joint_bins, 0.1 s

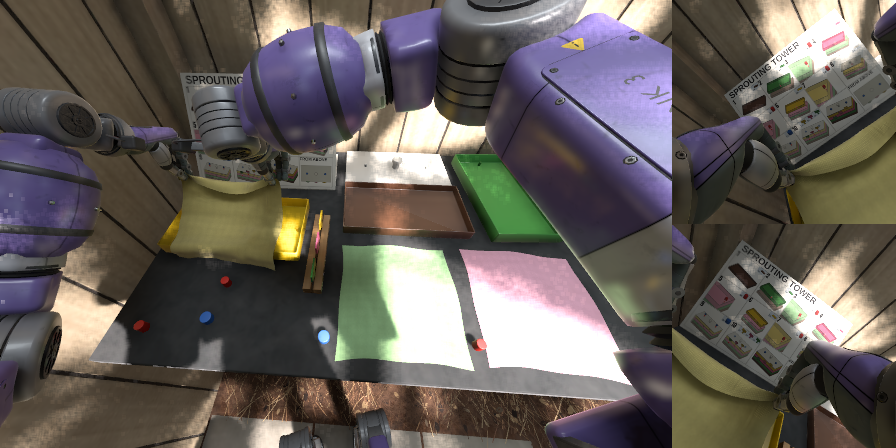R joints 130 7 -110 89 58 -80 106, 590 41 152, 11 -3 -99, 95 -28 11, 0, tips 15 36 126, 21 51 126, 3 50 127, -13 47 122. L joints 74 31 -19 89 42 -80 2, 647 237 154, 11 -3 -99, -95 28 -11, 0, tips 15 -37 125, 22 -50 125, 4 -48 126, -13 -47 122. Torso joints 403. Base. Camera 170 -16 476, 61 -13 -78, -21 -98 0

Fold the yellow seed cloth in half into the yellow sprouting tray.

127 128 127 126 127 129 127 0 128 128 128 128 128 128 128 128 128 128 128 128 129 127 128 125 127 130 127 1 128 128 128 128 128 128 128 128 128 128 128 128 128 128 128 128
